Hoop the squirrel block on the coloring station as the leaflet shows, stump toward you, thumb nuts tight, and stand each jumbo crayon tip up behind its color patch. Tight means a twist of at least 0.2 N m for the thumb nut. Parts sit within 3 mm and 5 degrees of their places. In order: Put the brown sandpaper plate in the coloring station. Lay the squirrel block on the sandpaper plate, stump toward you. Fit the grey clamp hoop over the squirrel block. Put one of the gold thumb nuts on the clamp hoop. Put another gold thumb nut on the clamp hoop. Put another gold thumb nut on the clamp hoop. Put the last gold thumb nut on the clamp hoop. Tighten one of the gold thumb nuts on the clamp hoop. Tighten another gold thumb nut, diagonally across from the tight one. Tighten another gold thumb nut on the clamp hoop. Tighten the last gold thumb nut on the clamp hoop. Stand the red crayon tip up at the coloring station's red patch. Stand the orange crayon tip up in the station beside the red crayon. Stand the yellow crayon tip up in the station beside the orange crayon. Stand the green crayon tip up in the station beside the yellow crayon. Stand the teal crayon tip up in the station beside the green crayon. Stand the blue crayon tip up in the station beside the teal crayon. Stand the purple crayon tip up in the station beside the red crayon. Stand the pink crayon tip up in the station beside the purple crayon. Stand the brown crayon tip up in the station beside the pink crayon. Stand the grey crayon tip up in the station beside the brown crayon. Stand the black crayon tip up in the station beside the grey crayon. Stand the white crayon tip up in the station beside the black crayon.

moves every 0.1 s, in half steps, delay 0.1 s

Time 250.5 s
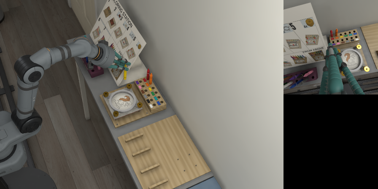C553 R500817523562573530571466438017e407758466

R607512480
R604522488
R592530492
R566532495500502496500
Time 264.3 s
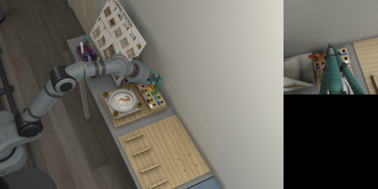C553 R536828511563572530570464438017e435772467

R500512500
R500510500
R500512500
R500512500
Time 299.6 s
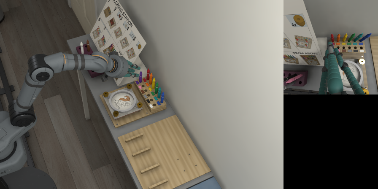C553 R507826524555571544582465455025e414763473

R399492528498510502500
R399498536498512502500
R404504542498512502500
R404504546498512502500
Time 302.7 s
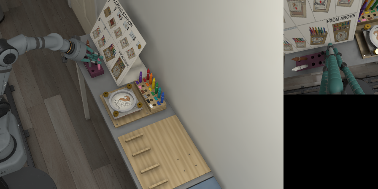C553 R462836551562572532572465440017e374762491

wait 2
R500498500500500500494
R500484500
R500466500
R502452498
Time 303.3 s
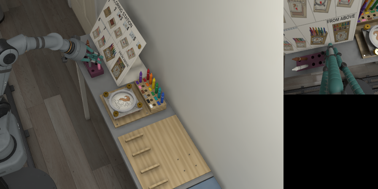C553 R462835551562572532572465440017e374762491

R510448492
R533452473
R556458454
R574466439e537496477
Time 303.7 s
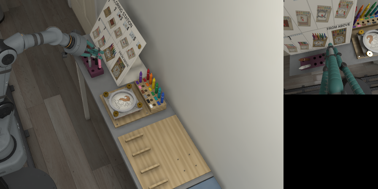C553 R466823547562572531571465439017e377759486

R580474435
R582480437502502500500
R588482439
R592488442500502498500
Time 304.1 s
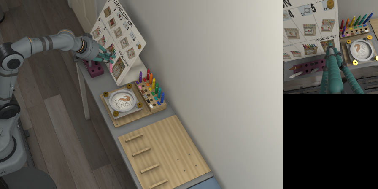C553 R483817533562572531571466439017e388759481

R594494450500502498500
R597502462
R599512470
R595524480502502498500
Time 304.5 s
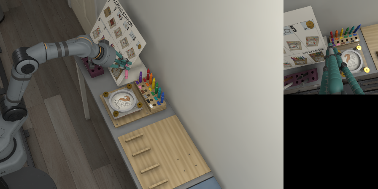C553 R501816524562572530570465438017e401761479

R584532491
R556534498
R530532501
R510518502
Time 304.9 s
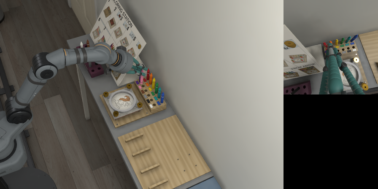C553 R519823521562572530570466437017e417768479

hold
hold
hold
hold
hold
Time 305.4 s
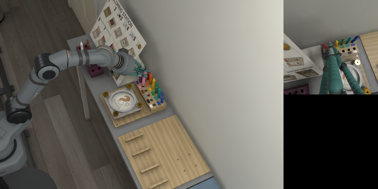C553 R520825521563572530570465437017e418769479

hold
R500502500
R498506500
R498510500
R500510500
R500510498
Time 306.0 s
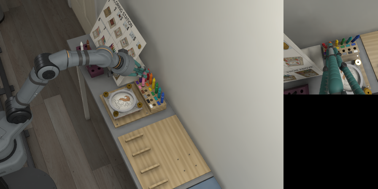C553 R520827521563572530570465437017e418769480

R500512498
R500512500
R500510500
R500510500
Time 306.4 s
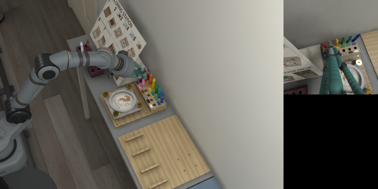C553 R520829521563572530570465437017e418769480

R500512500
R500512500
R500510500
R498510500
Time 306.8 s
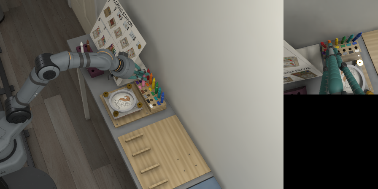C553 R520832521563572530570465437017e418769480

R498510500
R500510500
R500510500
R500508500
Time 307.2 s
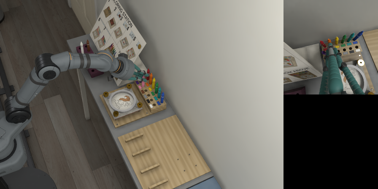C553 R520834521563572530570465437017e418770480

hold
R500502500
hold
hold
R500500500500500500510
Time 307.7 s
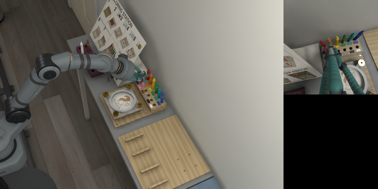C553 R520834521563572530570465437017e418770480

R500500500500500500505
hold
hold
R494494498
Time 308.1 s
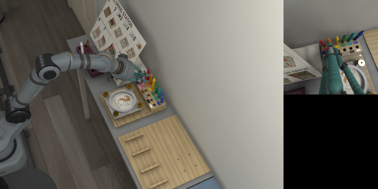C553 R520834521563572530570465437022e418770480

R484482493
R468468491
R452460494500500502503
R434464511
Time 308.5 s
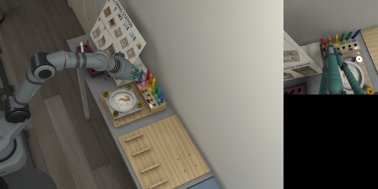C553 R515830519563571530570465437022e414767479

R421474531
R412482549498500500500
R410488560
R414494565
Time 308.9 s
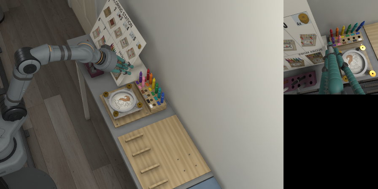C553 R495824529563571530570465437025e396761482

R417496567498498502500
R417496569
R419496567
R419496569500500500500
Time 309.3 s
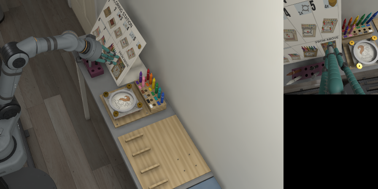C553 R477823544562572531571465438025e384761487

R421498571500498500500e449510530
R421500569
R419502569
R417504569
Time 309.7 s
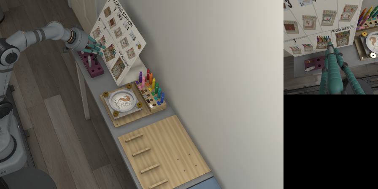C553 R462822557562572531571466439025e376762492

R417506569500498500500
R421510567
R430516565
R448520554
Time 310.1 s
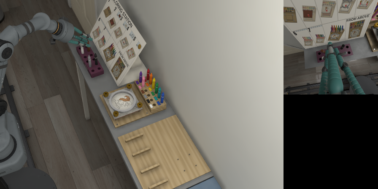C553 R445824572561572532572466439025e367764499

R468520541
R485516525
hold
hold
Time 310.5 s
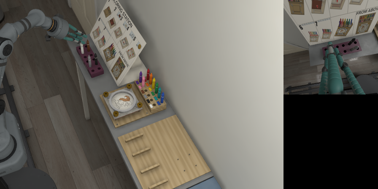C553 R438828580561572531572465439025e364768505

hold
hold
hold
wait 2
R508510504
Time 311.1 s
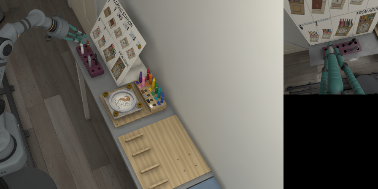C553 R439828579561572532572466440025e364768505

R518520509500498498500
R525526513
R524526511
R518524511
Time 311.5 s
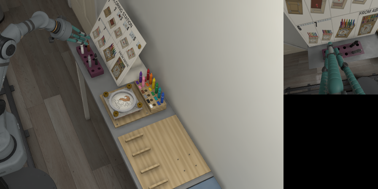C553 R443833582562572532572465440025e368770508

R516520509
R510512506
R504502502
hold
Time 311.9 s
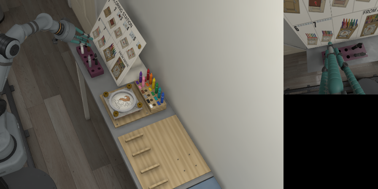C553 R445836583562572532572465440025e370772509

hold
R500500500500500500487
hold
hold
hold
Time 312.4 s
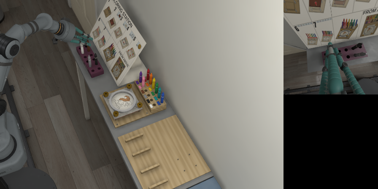C553 R445836583562572532572465440018e370772509

hold
hold
R500498500500500500494
R500482500
R500466500
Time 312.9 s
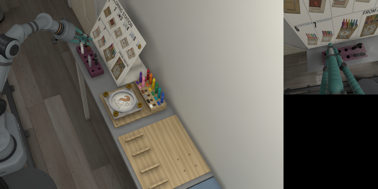C553 R445835583562572532572465440017e370772509

R504452496
R514448489
R535454467
R558462444500502500500
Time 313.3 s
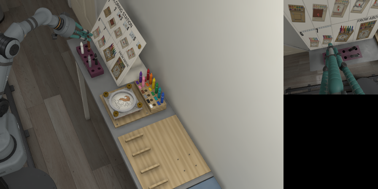C553 R447825581562572532572465440016e371769507

R569472427
R571480419
R571484415
R569486415500502502500e524486459
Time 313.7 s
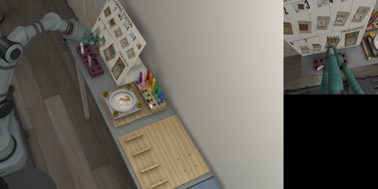C553 R464819563562572532572465440016e378763496

R569488413
R567488413
R569490415500502500500
R571492415
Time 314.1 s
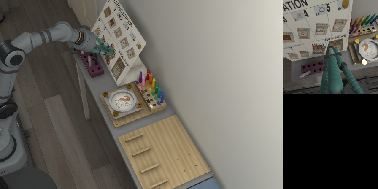C553 R479816544562572531571466439016e384761487

R571494417498502500500
R575496421
R579500425500502500500
R583504431
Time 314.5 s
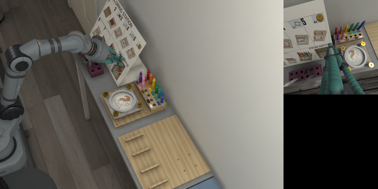C553 R495816526562572530570465438016e395760480

R590508438
R594514446
R593526462502502498500
R583532477502502498500
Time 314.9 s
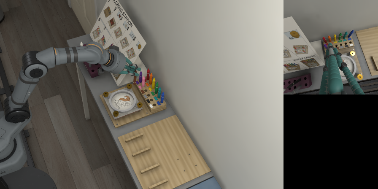C553 R515819514562573530570466437016e412764476

R558534492
R534530499
R512516502
R502506502
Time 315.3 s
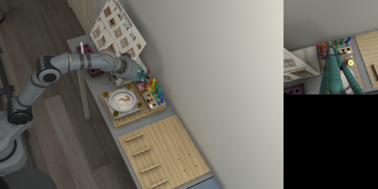C553 R523825513563572530569465437016e420768476

R498500500
hold
hold
hold
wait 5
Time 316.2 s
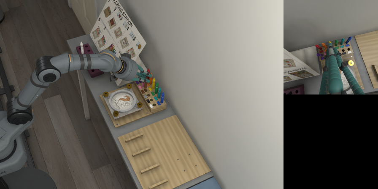C553 R523825513563572530569465437016e420768476

R502502500
R504506502
R504508502
R502508502
R500510500
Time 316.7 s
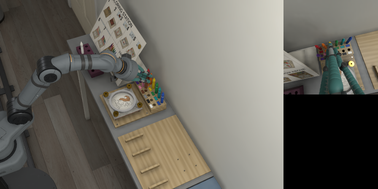C553 R524827513563572530569465437016e421769476

R500512500
R500512500
R500510500
R498510500
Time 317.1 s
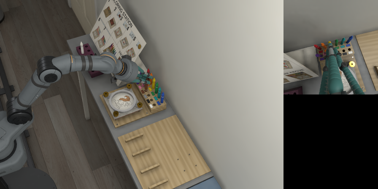C553 R524829513563572530569465437016e421769476

R500510500
R500510502
R500510502
R500510500
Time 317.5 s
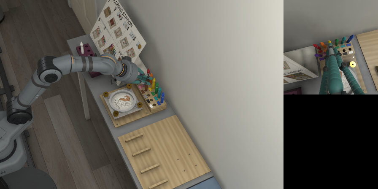C553 R524831514563572530569465437016e421769476

R500510500
R500510500e498508506
R500510500
R498508500
